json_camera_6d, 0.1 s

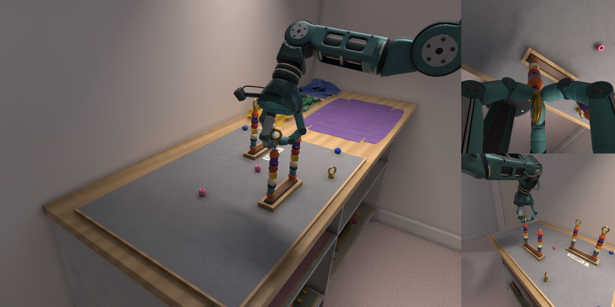R 105 -21 787, -5 87 50, 55 -39 74, 12, tips 0 -16 136, 11 6 136, -13 7 136. Base. Camera 510, 2 -90 -44
{"arm": {"position": [0.105, -0.021, 0.787], "rotation": [-0.832, -0.311, 0.459, 0.552, -0.389, 0.738], "gripper": 0.012, "thumb": [0.000, -0.016, 0.136], "index": [0.011, 0.006, 0.136], "middle": [-0.013, 0.007, 0.136]}, "base": [0.000, 0.000, 0.000]}

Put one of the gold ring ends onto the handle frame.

{"arm": {"position": [0.105, -0.015, 0.790], "rotation": [-0.833, -0.311, 0.458, 0.551, -0.389, 0.738], "gripper": 0.000, "thumb": [0.000, -0.013, 0.134], "index": [0.009, 0.003, 0.134], "middle": [-0.011, 0.004, 0.134]}, "base": [0.000, 0.000, 0.000]}
